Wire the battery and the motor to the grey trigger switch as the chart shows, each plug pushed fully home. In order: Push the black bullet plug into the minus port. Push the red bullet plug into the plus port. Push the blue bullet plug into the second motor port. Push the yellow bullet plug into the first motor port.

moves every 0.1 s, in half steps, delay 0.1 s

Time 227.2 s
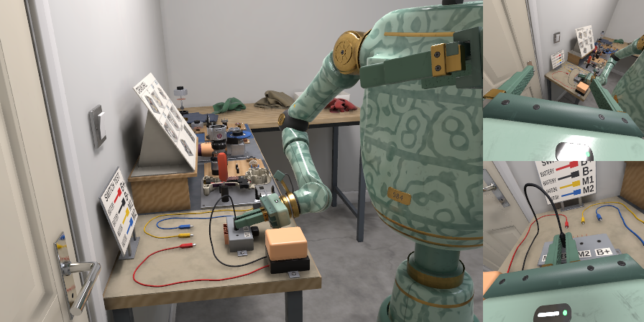C518 R488617488403519483483500599010e536570560 L539512361436521574577514562110e633540332

R500506502501500496500
R500502502
R500498500500500498500
hold
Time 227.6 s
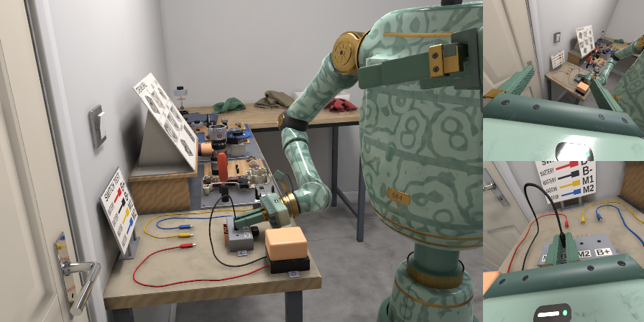C518 R488617488403520483483500599010e536570560 L538512361436521574577514562110e633540332

hold
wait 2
R500496500
hold
hold
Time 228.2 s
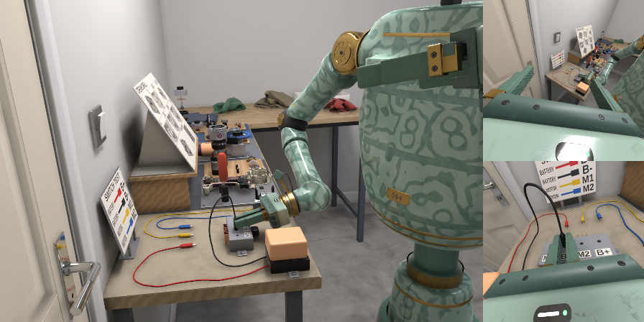C518 R488617488404521483483500599010e536570560 L538512361436521574577514562110e633540332

R500500500
hold
R500500500500500500500
hold
R500500500500500500510
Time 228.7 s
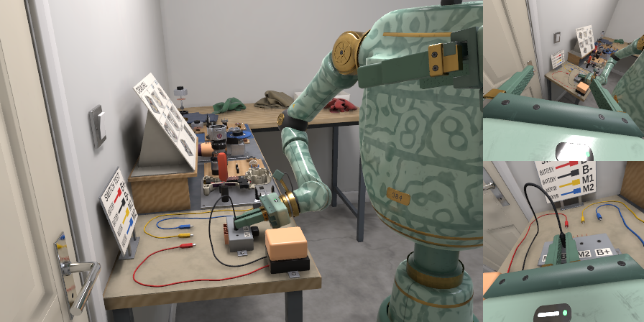C518 R488617488404521483483500599010e536570560 L538512361436521574577514562110e633540332

R500500500500500500508
hold
hold
R504494501
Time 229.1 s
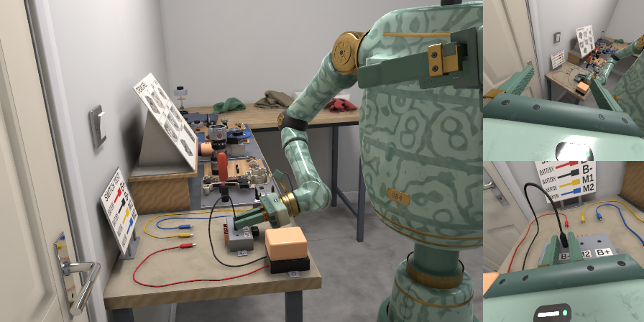C518 R488617488404521483483500599018e536570560 L538512361436521574577514562110e633540332

R510482503501500494500
R515466504502500488500
R513448504503500479500
R505436503504500473500
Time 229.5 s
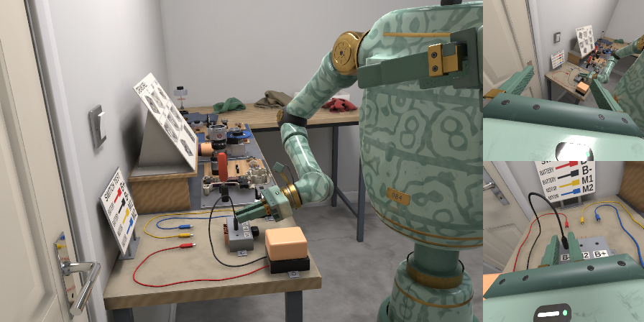C518 R490612489405527484483500599018e536568562 L538512361436521574577514562110e633540332

R490432499506500467500
R477436497505500465506
R467440494505500463500
R457452494507500461500
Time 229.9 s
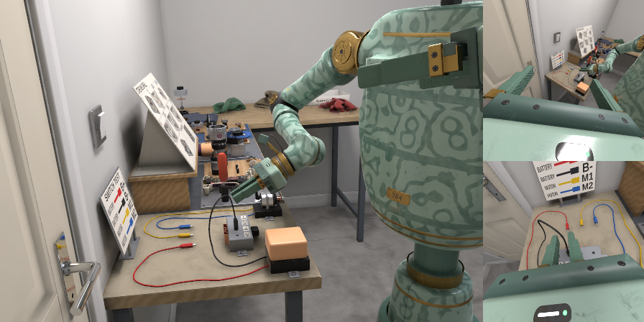C518 R487598489414550486484500599024e530558567 L538512361436521574577514562110e633540332

R444464491509500458500
R438480490507500461500
R436498490507502461500
R436514490507502461500
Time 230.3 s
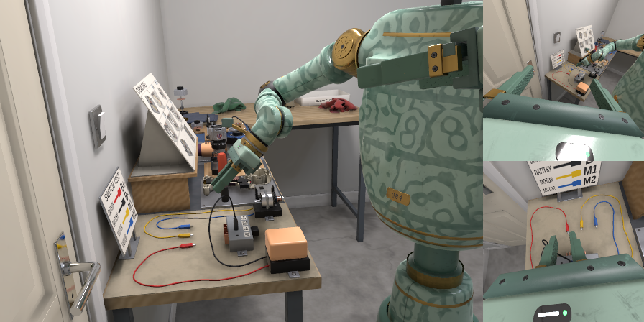C518 R475592487432572489485500599024e522549565 L538512361436521574577514562110e633540332

R440528492505500461500
R445540493505500459500
R455550494507500461500
R463558493507500461500
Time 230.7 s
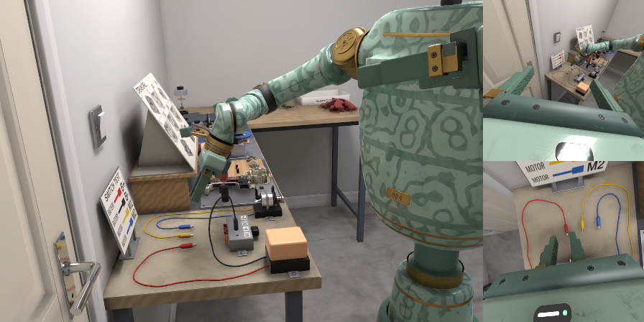C518 R462598486456589493486501599024e515550558 L538512361436521574577514562110e633540332

R471564496507502461500
R480568499507502461500
R486568500507502461500
R492564501507502463500
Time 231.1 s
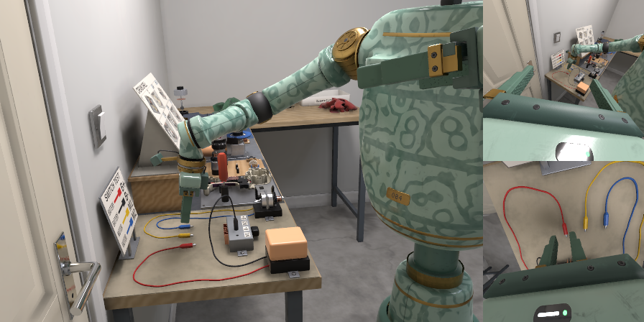C518 R456614485488599498487500599024e509555542 L538512361436521574577514562110e633540332

R496552501507500463500
R500538500505500465500
R500524500506502469500
R500514502505502475500
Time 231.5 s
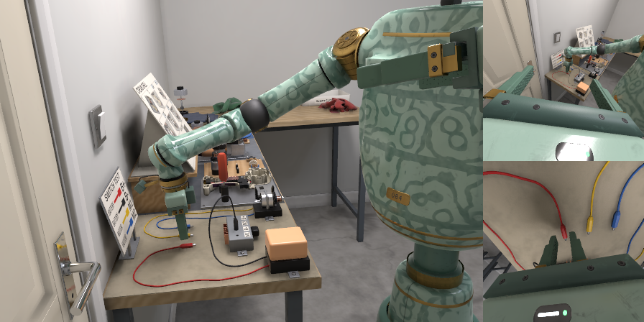C518 R456622484511599501487500599024e506557531 L538512361436521574577514562110e633540332

R500506502502500488500
R500502502501500496500
hold
R500500502
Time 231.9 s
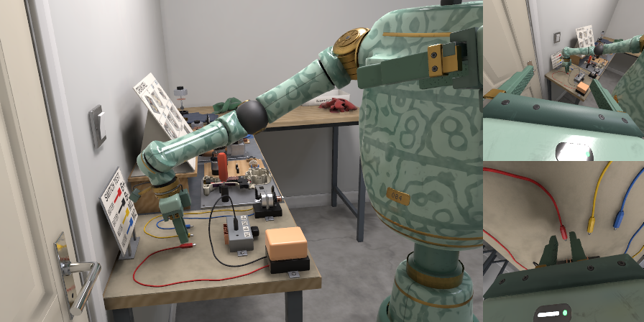C518 R456624485521598503488500599024e504556523 L538512361436521574577514562110e633540332

R500500502500500500500
hold
hold
R502510500
R502520502
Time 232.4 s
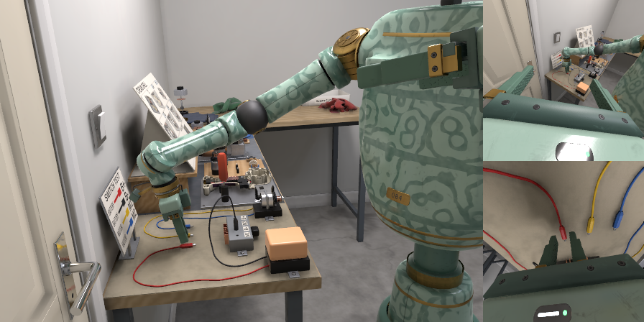C518 R456624485521598503488500599024e504556523 L538512361436521574577514562110e633540332

R500524502
R500522500
R500516500
R500508500
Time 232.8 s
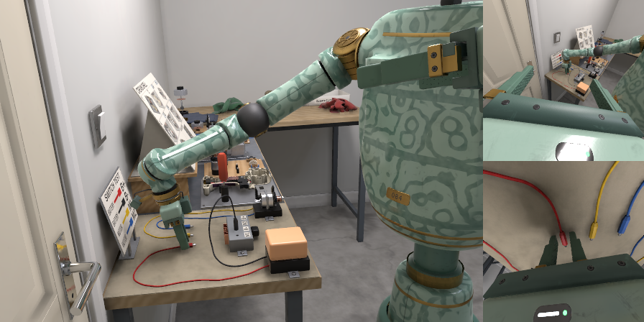C518 R456629485521598503488500599024e504557521 L538512361436521574577514562110e633540332

R500502500500502500500
hold
hold
R500498500500500500476
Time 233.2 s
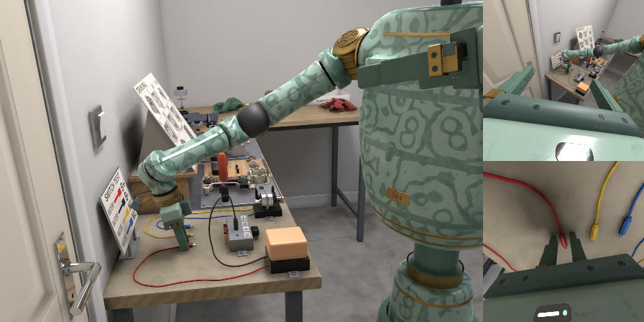C518 R456630485521598503488500599024e505558520 L538512361436521574577514562110e633540332

hold
R502500500
hold
hold
hold
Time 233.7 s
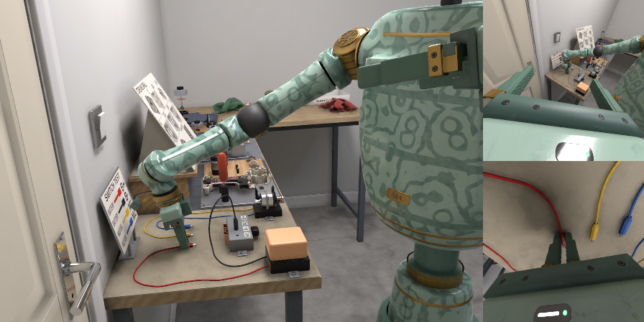C518 R456630485521598503488500599010e504558520 L538512361436521574577514562110e633540332

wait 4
R500488502499500508500
R501474504498500518500
R503458506498502527500
R507450505498504533500
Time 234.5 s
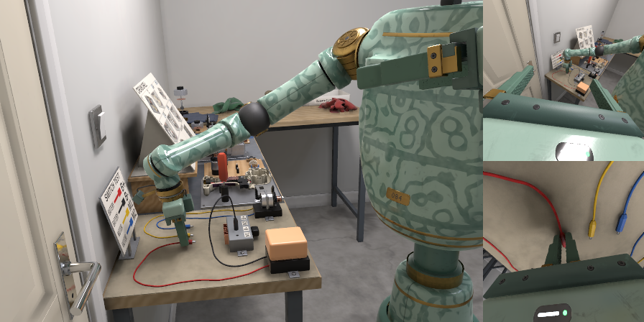C518 R456626485512599502488499599010e505558525 L538512361436521574577514562110e633540332

R511448505497504537500
R513450506497502537500
R518450512497502535500
R520452513499502534500
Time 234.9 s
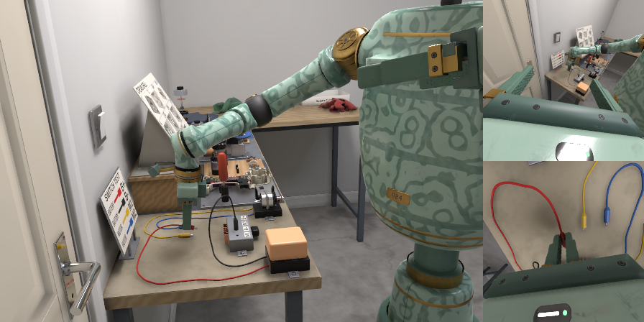C518 R458615486485599501491498600010e509556542 L538512361436521574577514562110e633540332

R526458517499502536500
R531462518497502537500
R535466521497502537500
R537472523497502537500
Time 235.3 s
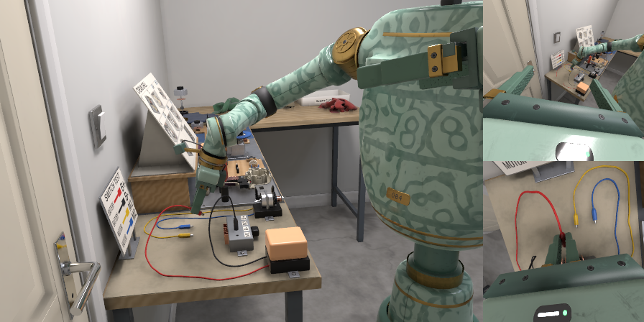C518 R465606491456590500494497600010e516551558 L538512361436521574577514562110e633540332

R540480525497502537500
R542488529499504536500
R542494529499504536500
R542500529497502537500
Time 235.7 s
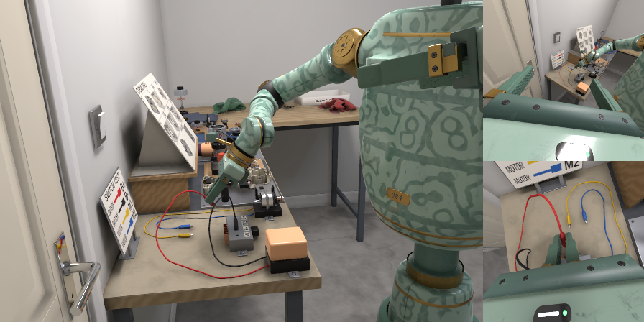C518 R472603495436577500496497600010e521549564 L538512361436521574577514562110e633540332

R542506529497502539500
R542512529497504539500
R538520525497504539500
R533526522499504538500
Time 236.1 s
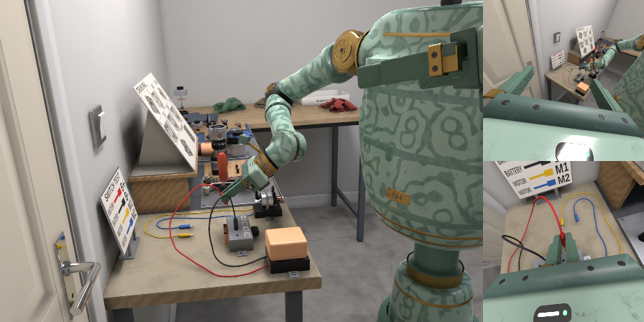C518 R481605501417556500499498600010e528551570 L538512361436521574577514562110e633540332

R524528517499504538500
R518528514497504537500
R509522507498502533500
R505516503500502528500
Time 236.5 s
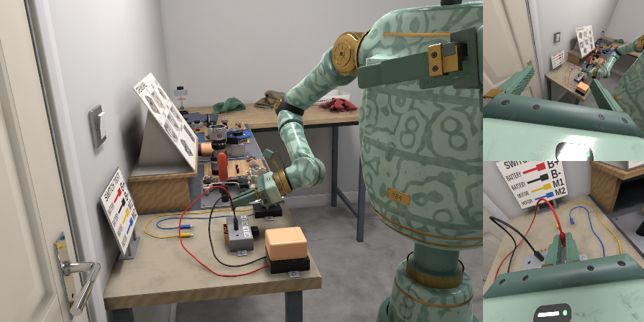C518 R486611505405532501501499600010e535560569 L538512361436521574577514562110e633540332

R502508500498502518500
R502504500499500510500
hold
R500500502500500500500
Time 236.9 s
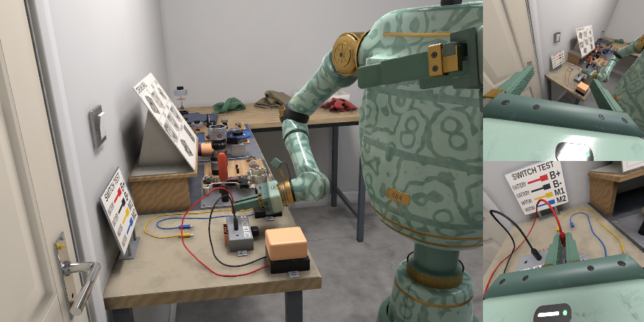C518 R487613505402521502502500600010e538565566 L538512361436521574577514562110e633540332

hold
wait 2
R500504498
R500508498500500502500
R502512500
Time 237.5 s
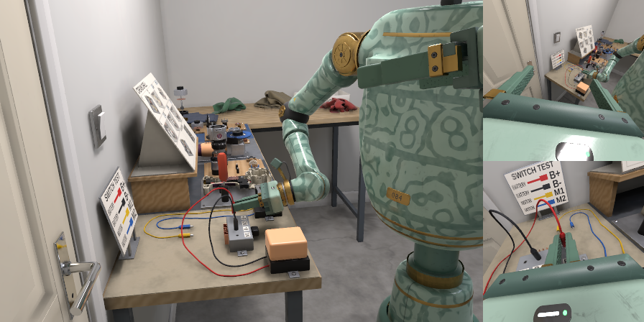C518 R487613505402521502502500600010e538565566 L538512361436521574577514562110e633540332

R502514502
R500514500500500498500e495502495
R500514500e493502495
R500516500499500496500
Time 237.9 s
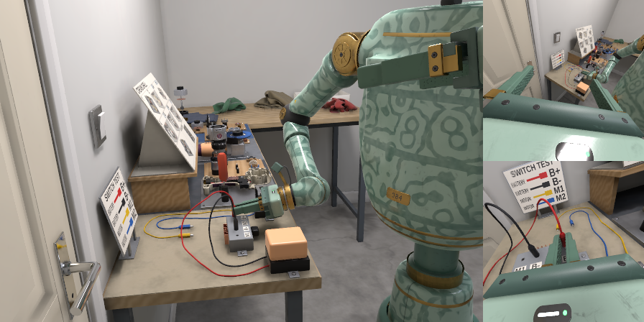C518 R487615505402520502502499600010e538566565 L538512361436521574577514562110e633540332

R500520500
R500522500499500494500
R500522500499500494500
hold
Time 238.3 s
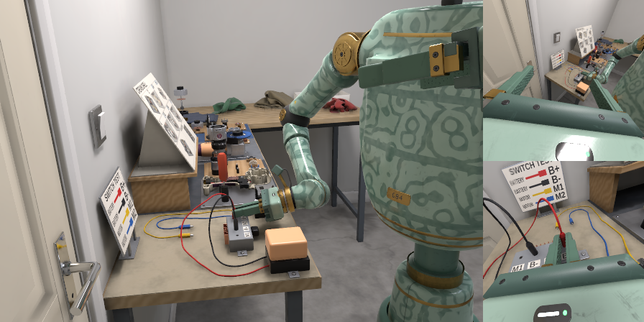C518 R487617505402520502502499600010e538567564 L539511361436521574577514562110e633540332

hold
hold
hold
R500514500499500492500
